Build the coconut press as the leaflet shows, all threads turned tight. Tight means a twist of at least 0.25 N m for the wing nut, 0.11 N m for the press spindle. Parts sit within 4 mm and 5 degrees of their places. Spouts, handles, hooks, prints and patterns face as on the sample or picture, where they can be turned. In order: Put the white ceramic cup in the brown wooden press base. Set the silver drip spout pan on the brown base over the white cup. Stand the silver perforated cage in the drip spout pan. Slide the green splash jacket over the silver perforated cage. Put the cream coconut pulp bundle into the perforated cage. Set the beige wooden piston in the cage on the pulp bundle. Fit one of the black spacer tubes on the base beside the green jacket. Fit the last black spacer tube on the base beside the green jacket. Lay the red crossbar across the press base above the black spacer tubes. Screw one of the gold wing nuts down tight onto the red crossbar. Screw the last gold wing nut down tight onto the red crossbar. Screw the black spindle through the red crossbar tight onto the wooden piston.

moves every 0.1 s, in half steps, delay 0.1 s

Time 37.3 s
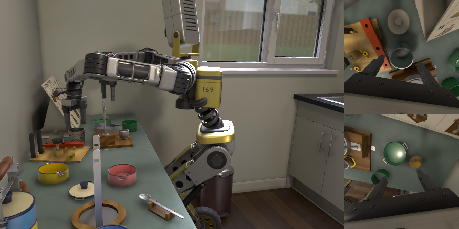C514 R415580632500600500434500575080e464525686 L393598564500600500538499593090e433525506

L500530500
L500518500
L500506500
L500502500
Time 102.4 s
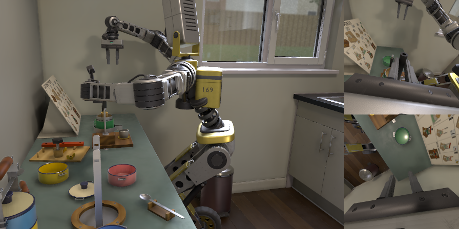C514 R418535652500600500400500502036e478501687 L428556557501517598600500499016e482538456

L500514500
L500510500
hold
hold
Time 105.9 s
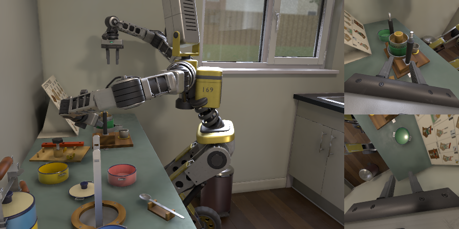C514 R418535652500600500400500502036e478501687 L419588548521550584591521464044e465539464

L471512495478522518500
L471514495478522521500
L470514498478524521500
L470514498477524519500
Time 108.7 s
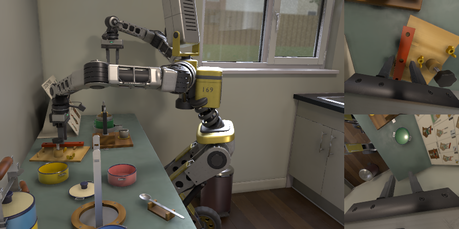C514 R418535652500600500400500502036e478501687 L385610545500600499514499401044e435532499

L500510500
hold
hold
hold
L500500500500500500476
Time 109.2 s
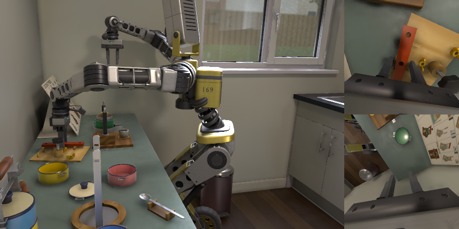C514 R418535652500600500400500502036e478501687 L385613545500600499514499401044e435533499

hold
hold
hold
L500492500
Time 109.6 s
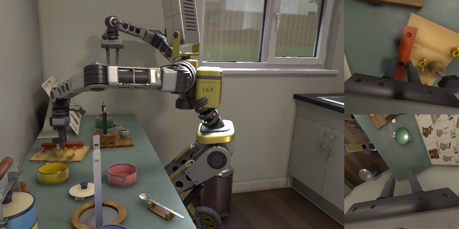C514 R418535652500600500400500502036e478501687 L385613545500600499514499401028e435533499

L500478500
L501460502501494502490
L501448502501484502500
L502440503500476500500
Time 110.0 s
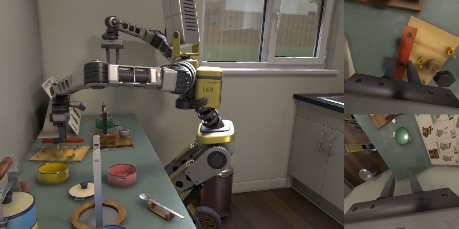C514 R418535652500600500400500502036e478501687 L385607545500600500517500401028e435531498

L508442505499468498500e506464498
L513444509500464500500
L515446512500464500500
L520450513500464500500
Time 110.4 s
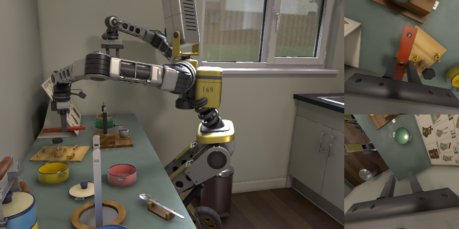C514 R418535652500600500400500502036e478501687 L387595546500600500541500409028e437524497

L522452517500464500500
L526452519500464500500
L528454522500464500500
L530458521500462500500
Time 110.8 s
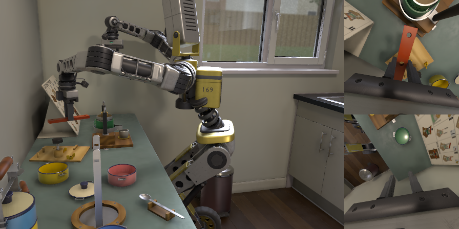C514 R418535652500600500400500502036e478501687 L392584550500600500564500423028e438518496

L531460523500462500500
L534462524500464500500e509468506
L535464525500464500500
L536464527502464499500
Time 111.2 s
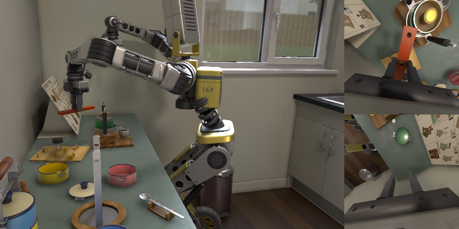C514 R418535652500600500400500502036e478501687 L399576555500600499583500444028e440512497

L538466526502464499500
L538468526500462500500
L538468526500462500500
L539468528500464500500
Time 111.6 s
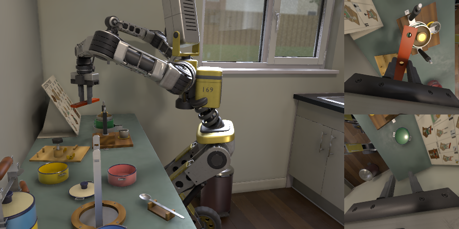C514 R418535652500600500400500502036e478501687 L407569561500600500595500469028e442507498

L540472529500464500500
L540476529500464500500e511470517
L543480530500464500500e512470519
L540492529499464498500e506476517
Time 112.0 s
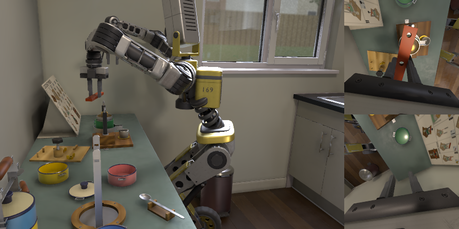C514 R418535652500600500400500502036e478501687 L416563567500600500600500496028e444501501

L534508524500466500500e501486516
L525522517500472500500e499494513
L514528510502478499500e496502509
L505524504502484499500
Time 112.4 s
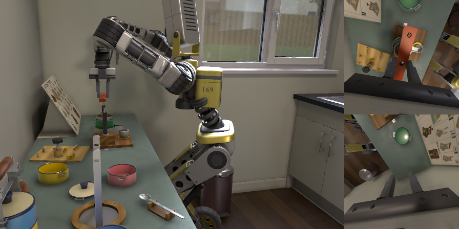C514 R418535652500600500400500502036e478501687 L423565571500600499598500518028e445497504

L500516500500492500500
hold
hold
hold
L500506500
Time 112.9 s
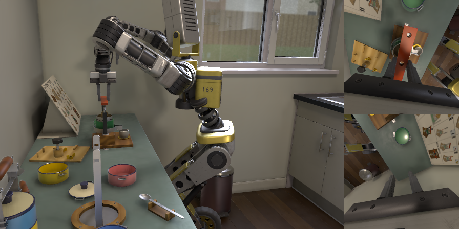C514 R418535652500600500400500502036e478501687 L423569572500600500597500525028e444498505

L500514500500502500500
L500518500
L500518500
L500520500
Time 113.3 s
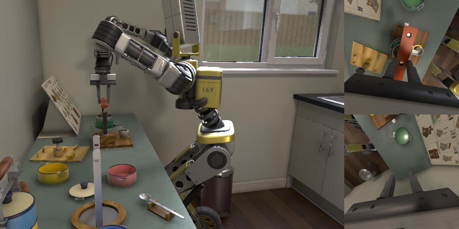C514 R418535652500600500400500502036e478501687 L423571572500600500597500524028e444499505

L500520500
L500520500
L500518500
L500510500
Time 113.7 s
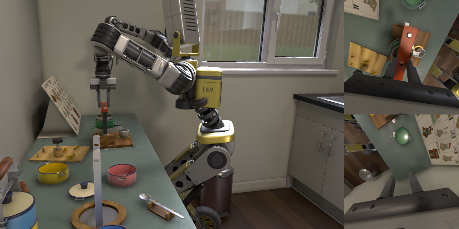C514 R418535652500600500400500502036e478501687 L423577572500600500597500524028e442501506

L500504500
hold
hold
L500504500500500500516
hold
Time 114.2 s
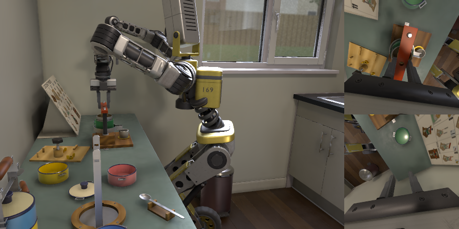C514 R418535652500600500400500502036e478501687 L423577572500600500597500524028e442502506

hold
hold
L500492500
L500480500
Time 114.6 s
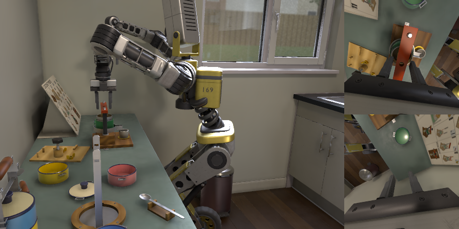C514 R418535652500600500400500502036e478501687 L423578572500600500597500524044e442502506

L499468498500492500500
L498466494500480500500
L497468488500470500500
L493472481500464500500e519480488
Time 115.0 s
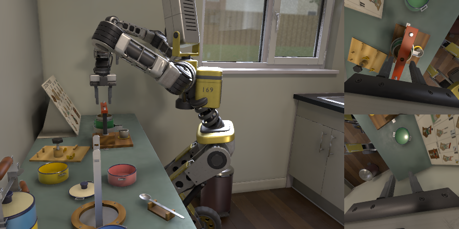C514 R418535652500600500400500502036e478501687 L423572571500600500595500531044e443500505

L491480475500462500500
L489488471500462500500
L489494467500464500500
L488498465500464500500
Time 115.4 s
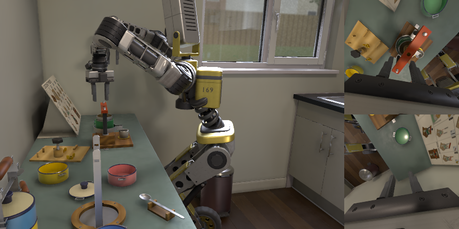C514 R418535652500600500400500502036e478501687 L421568565500600500581500559044e447497501

L488502465500462500500
L489504467500464500500
L489506467498464501500
L489506467498464501500
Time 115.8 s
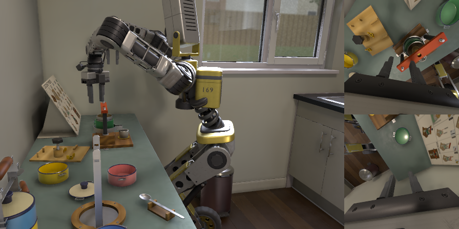C514 R418535652500600500400500502036e478501687 L418568558500600500561500579044e450497496

L489506467500464500500e506514475
L489508467500462500500e505518473
L489510467500462500500e504520476
L490510469500464500500e503524475
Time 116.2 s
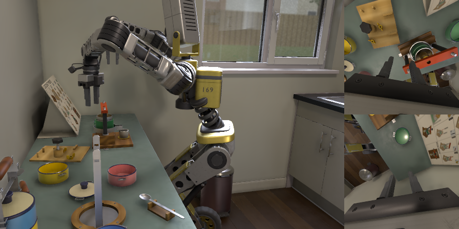C514 R418535652500600500400500502036e478501687 L415570551500600500536500593044e451499491

L489510467500464500500e504520476
L489510467499464498500e506514480
L490510469500464500500e505522478
L490510469500462500500e505524478
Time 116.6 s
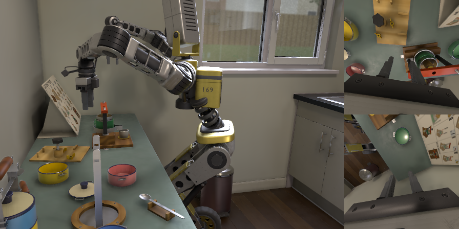C514 R418535652500600500400500502036e478501687 L413572544500600500510500600044e452503485

L489510467500462500500
L487510468498464501500e506520480
L487510468498464501500e504524481
L490512469500464500500
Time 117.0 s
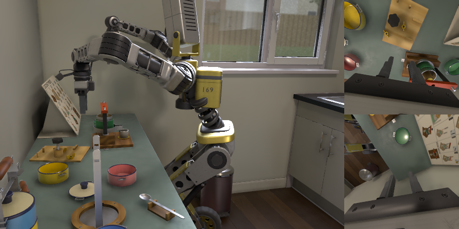C514 R418535652500600500400500502036e478501687 L411574537500600500485500599044e454508480

L490512469500464500500
L490512469500464500500
L490514469500462500500e507520484
L490516469500462500500e505526482
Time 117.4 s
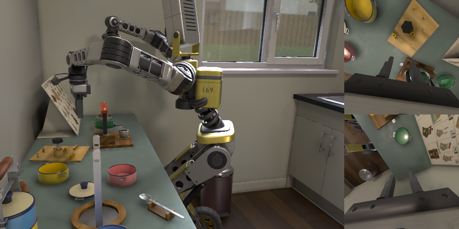C514 R418535652500600500400500502036e478501687 L408577530500600500455500589044e455511477

L490516469500464500500
L489516471500464500500
L489518471500464500500
L489518471500464500500
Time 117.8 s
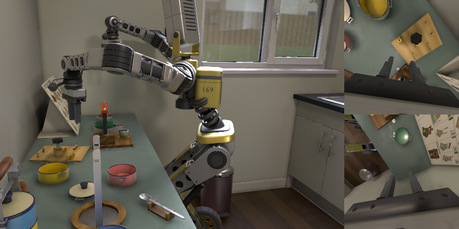C514 R418535652500600500400500502036e478501687 L406580523500600500431500573044e457516474

L490520473500464500500e504520491
L491524475498462501500e502522492
L493528478500462500500
L494528483500464500500
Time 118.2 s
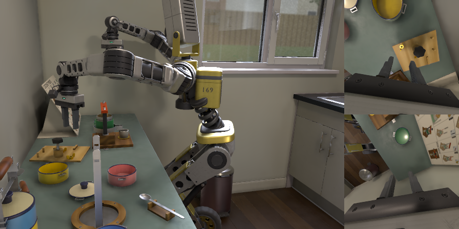C514 R418535652500600500400500502036e478501687 L404584518500600500416500554044e458519472

L496530486500468500500
L497530492500476500500
L499524498500486500500
L500514500500494500500
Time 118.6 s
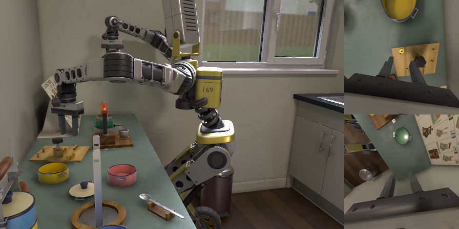C514 R418535652500600500400500502036e478501687 L403591515500600500405500532044e458522471

L500506500
hold
hold
hold
L500500500500500500490
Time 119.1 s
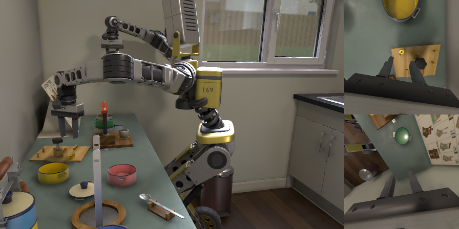C514 R418535652500600500400500502036e478501687 L403593515500600500404500530044e458522471

hold
hold
hold
L501506502
L501520502
